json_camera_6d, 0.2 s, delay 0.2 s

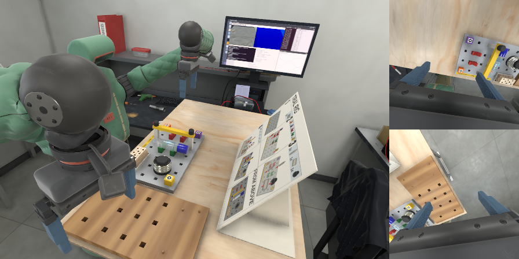R -153 138 342, -7 85 52, -55 40 -73, 110. L -26 -163 856, -6 85 52, -33 47 -82, 110. Base. Camera 1581, 6 -85 -52
{"right": {"position": [-0.153, 0.138, 0.342], "rotation": [0.830, 0.335, -0.446, -0.554, 0.398, -0.731], "gripper": 0.110}, "left": {"position": [-0.026, -0.163, 0.856], "rotation": [0.942, 0.218, -0.255, -0.330, 0.471, -0.818], "gripper": 0.110}, "base": [0.000, 0.000, 0.000]}

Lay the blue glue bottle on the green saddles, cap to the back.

{"right": {"position": [-0.153, 0.140, 0.341], "rotation": [0.830, 0.334, -0.447, -0.554, 0.398, -0.731], "gripper": 0.110}, "left": {"position": [-0.024, -0.165, 0.859], "rotation": [0.942, 0.220, -0.254, -0.330, 0.475, -0.816], "gripper": 0.110}, "base": [0.000, 0.000, 0.000]}
